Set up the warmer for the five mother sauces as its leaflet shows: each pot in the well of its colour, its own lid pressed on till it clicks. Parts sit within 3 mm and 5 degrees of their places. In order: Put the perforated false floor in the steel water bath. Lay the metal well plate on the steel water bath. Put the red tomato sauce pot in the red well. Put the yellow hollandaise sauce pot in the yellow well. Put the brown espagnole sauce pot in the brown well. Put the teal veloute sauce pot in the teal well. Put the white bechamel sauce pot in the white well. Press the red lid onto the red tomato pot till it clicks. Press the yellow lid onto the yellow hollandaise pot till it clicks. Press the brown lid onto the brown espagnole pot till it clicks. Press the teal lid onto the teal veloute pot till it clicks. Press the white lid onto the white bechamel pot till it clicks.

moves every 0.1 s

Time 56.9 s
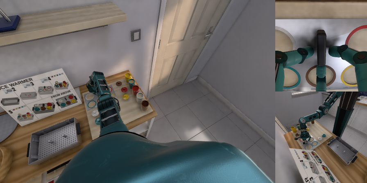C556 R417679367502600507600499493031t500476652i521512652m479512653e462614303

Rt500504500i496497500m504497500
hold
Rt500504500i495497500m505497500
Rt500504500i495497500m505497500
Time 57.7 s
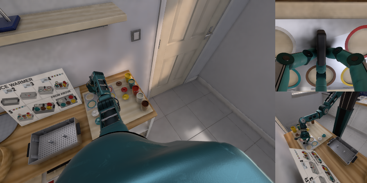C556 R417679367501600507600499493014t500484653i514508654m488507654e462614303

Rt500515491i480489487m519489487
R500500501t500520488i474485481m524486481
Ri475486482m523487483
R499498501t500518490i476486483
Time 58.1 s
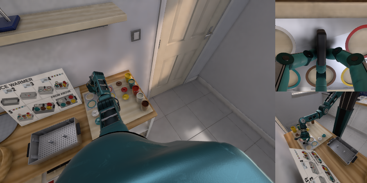C556 R417679367502600507600499493010t500486652i512507652m490506652e462614302

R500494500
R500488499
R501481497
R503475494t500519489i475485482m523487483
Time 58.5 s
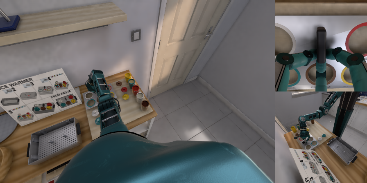C556 R417674366501600507600499494007t500486652i512507652m494504650e463615302

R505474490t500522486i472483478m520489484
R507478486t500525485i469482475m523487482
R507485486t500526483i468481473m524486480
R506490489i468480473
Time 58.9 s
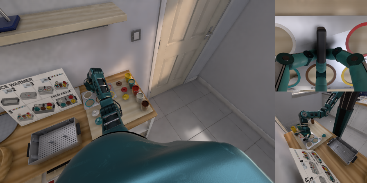C556 R420666361501600507600499494007t500486652i512507652m494503650e465620298

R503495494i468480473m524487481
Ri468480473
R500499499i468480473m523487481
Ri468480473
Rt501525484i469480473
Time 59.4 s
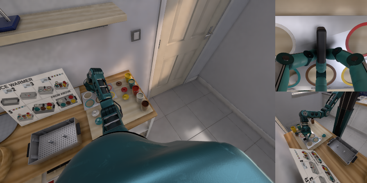C556 R420665360502600507600499493006t500486651i512507652m494503650e465622296

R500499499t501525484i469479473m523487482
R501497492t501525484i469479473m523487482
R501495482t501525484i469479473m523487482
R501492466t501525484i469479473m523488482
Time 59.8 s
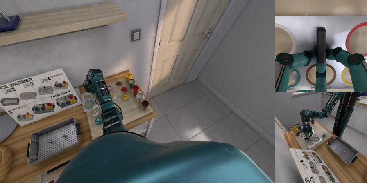C556 R421664355501600507600499493006t500486652i512507652m494504650e466624294

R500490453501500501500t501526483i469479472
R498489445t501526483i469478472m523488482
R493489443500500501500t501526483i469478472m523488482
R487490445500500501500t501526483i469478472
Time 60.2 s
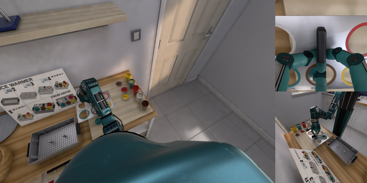C556 R419660333500600509600501494006t500486651i512507652m494504650e467635281

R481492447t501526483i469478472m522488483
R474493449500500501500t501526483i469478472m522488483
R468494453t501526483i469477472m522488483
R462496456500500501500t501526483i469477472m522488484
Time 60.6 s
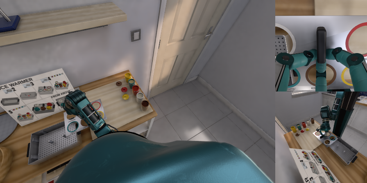C556 R407658313498600510600502493006t500486651i512507652m494504650e465639269

R458497460500500501500t501526483i469477471m522489484
R455498464501500502500t501526483i469477471m521489484
R453498467t501526483i469477471m521489484
R452499468t501526483i469477471
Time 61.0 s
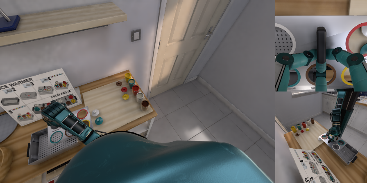C556 R388657298497599511600504493007t500486651i512507652m494504650e456638263

R452499468500500502500t501526483i469477471m521489485
R454501468501500502500t501526483i469477471m521489485
R458504470501500502500t501526482i468476470m520489485
R470506477t502527482i468476470m520489485
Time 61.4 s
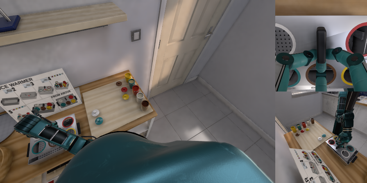C556 R370659285496599511600505493007t500486651i512507652m494504650e446633258

R482507485t502526482i469476470m520489485
R493505493t502526483i469476471m520490486
Rt502526483i469476471m520490486
R501499501t502526483i469476471m520490486
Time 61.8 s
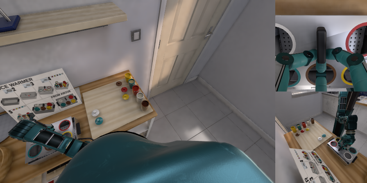C556 R366661282495599511600506493007t500486651i512507652m494504650e444632256

Rt502526483i469476471m519490487
Rt502526483i469476471m519490487
R500503500499500500500t502526483i469476471m519490487
R500508501498501500500t502526483i469476471m519490487
R501509501t502526483i469476470m519491487
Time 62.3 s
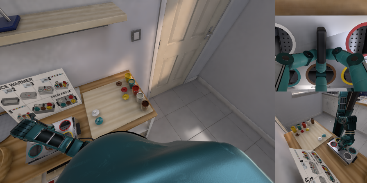C556 R366663283495599510600506493007t500486651i512507652m494504650e444632256

R501507500t502526483i469476470m518491487
R503504498t502526483i469476471m518491488
R505502498t502526483i470476471m518491488
R504501499499500499500t502526483i470476471m518491488
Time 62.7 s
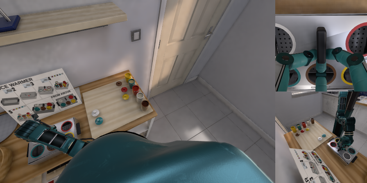C556 R367665282495599510600506492007t500486651i512507652m494504650e446633256

R501502500498500497500t502526483i470475471m518491489
R499504501498500496500t502526483i469475470m517491489
R499505501498500496500t502526483i469475470m517491489
R498505501t502526483i470475471m517491489
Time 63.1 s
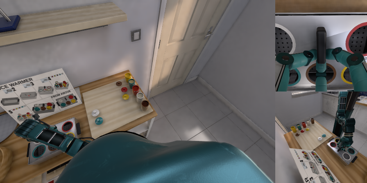C556 R368667282500600507600501492007t500486651i512507652m493504650e444632257

R498504501t502526483i470475471m517492489
R499502500t502526483i470475471m517492489
Rt502526483i470475471m517492489
R500500500t502526482i470475470m516492489
Rt502526483i470475471m516492490
R500501500t502520488i476480480m512494493
Rt501507497i491492495m504498498
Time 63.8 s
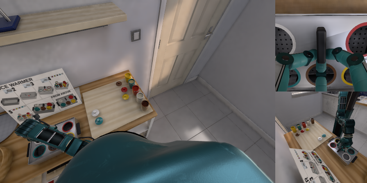C556 R367668283500600507600500492007t500486651i512507652m494504650e443632257

Rt500499500i501500500m499500500
Rt500499500
Rt500499500i501501500m498501500
Rt500498500i501501500m498501500
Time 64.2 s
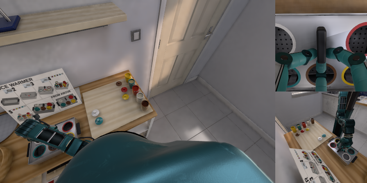C556 R367669282500600507600500492012t500484652i514508652m492505651e443632257

Rt500496499i503502499m494503500
Rt500494500i504502500m492505501
Rt500496501
Rt500499501m495503502
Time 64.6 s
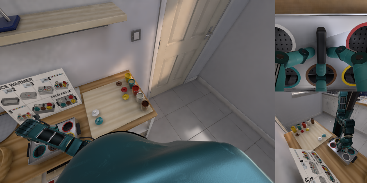C556 R367669283500600507600500492024t500478652i518510652m484509651e443632257

R500498500
R500492500m498501501
R501483500t500497500i502501500m496502500
R504473503t500492500i507504500m492505500
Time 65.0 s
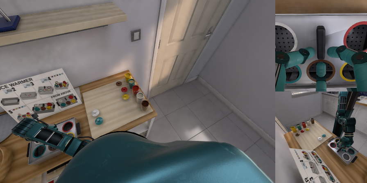C556 R367664282500600507600500492027t500478652i519511652m481511652e443631257

R509467507500501500500t500486500i512507500m488507500
R521474515499503500500t500483500i515509500m485509500
R532484522499505500500t500486500i513507500m487507500
R541493528499505499500
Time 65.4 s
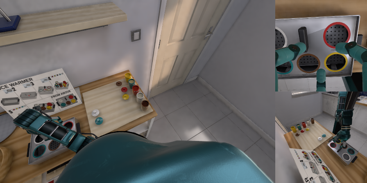C556 R377654289500600506599501487063t500459653i534520652m466520652e445631261

R544497531499505499500
R546499532499506499500
R546499532500506500500
R545498532500506500500
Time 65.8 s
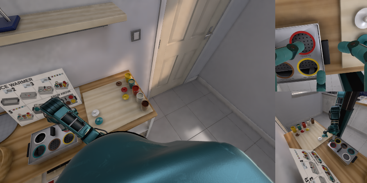C556 R396654303500600505598501479068t500458653i536521652m464521652e455636265

R545499532499506499500
R546499532499506499500
R546499532499505500500
R546499532499506500500
